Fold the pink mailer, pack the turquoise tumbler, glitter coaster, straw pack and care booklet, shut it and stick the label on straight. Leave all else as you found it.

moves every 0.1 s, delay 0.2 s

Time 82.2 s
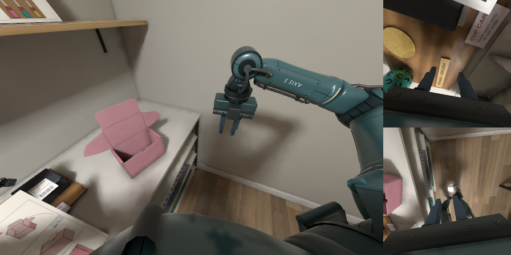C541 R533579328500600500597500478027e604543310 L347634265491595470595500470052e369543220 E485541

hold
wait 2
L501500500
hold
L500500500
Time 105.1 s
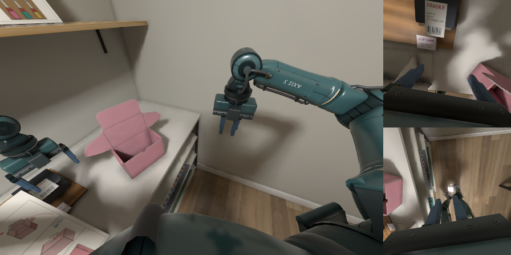C541 R533579328500600500597500478027e604543310 L384609305507600498543499590107e371538234 E485541

L477544489
L486544478500499500500e498511492
L494541467e497507482
L500536464
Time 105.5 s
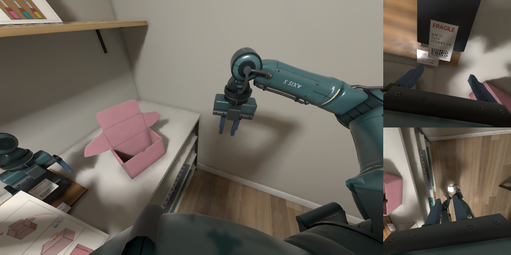C541 R533579328500600500597500478027e604543310 L371625303508600496538500592107e371544236 E485541

L503529468
L503521477
L501510488
hold
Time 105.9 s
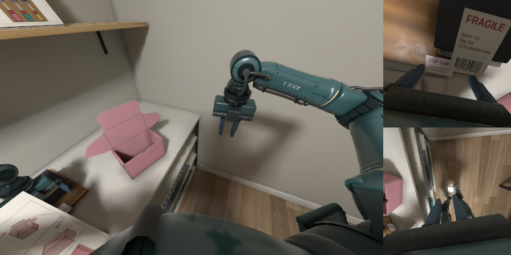C541 R533581328500600500597500478027e604544310 L369642290508600496538500593107e370549228 E485541

L500501499
hold
L500500500
hold
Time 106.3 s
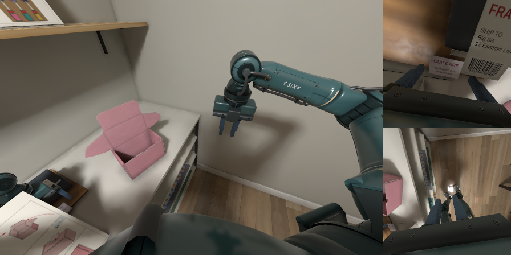C541 R533581328500600500597500478027e604544310 L370645287508600497538500593107e370549226 E485541

hold
L498509499
L496519498
L497520498500501500500
L499514499
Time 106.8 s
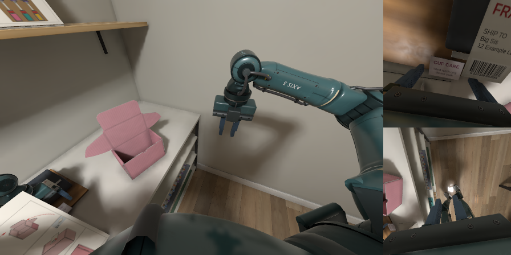C541 R533581328500600500597500478027e604544310 L369647286508600496538500593107e370550227 E485541

L501507500
hold
hold
L500503499
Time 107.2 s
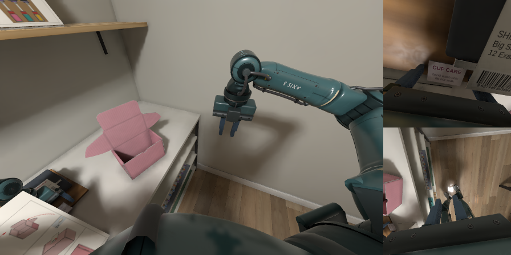C541 R533581328499600500597501478027e604544310 L368651287508600497538500592107e370552229 E485541

L500501499499500500460
L500501499499500500460
L500501499499500500460
L500501498499500500468
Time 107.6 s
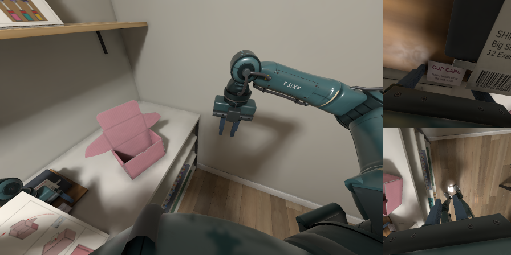C541 R533581328500600500597500478027e604544310 L369651287508600497539500592097e370552228 E485541

hold
hold
L500500499
L500496499
L500490500
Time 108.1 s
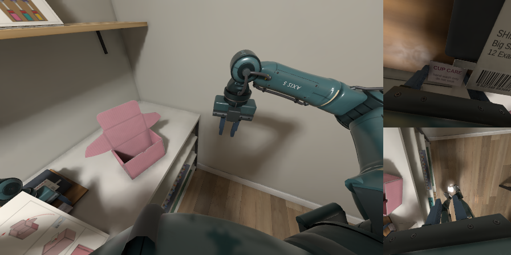C541 R533581328500600500597500478027e604544310 L369651286508600497539500592084e370552228 E485541

L500481501
L500476500
L499482500
L500493500
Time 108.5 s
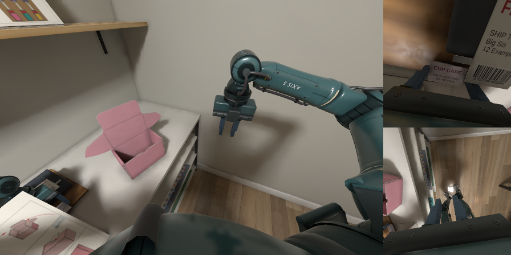C541 R533581328500600500597500478027e604544310 L369647286508600496539501592084e370550227 E485541

hold
hold
L508501520
L517500538e505503535
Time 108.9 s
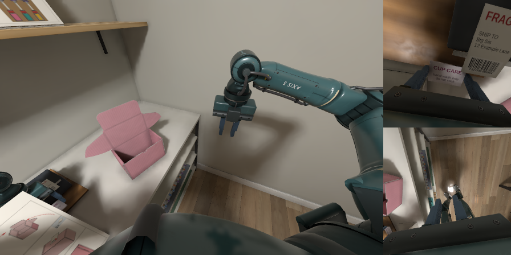C541 R533581328500600500597500478027e604544310 L369642286508600496539500592084e370549224 E485541

L524493542500500500500e507498538
L525483534
L523472521501501500500
L519465509501503501500
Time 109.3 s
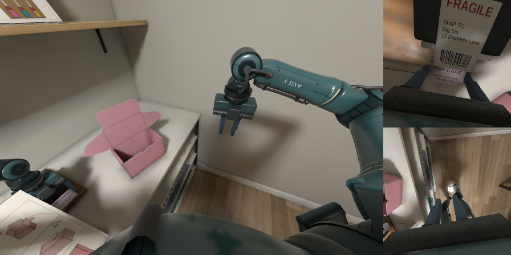C541 R533579328500600500597500478027e604543310 L375640298508600496539501592084e371548235 E485541

L516457505501507502500
L516455504501511502500
L519454506502514502500
L522455509502514503500e502484505
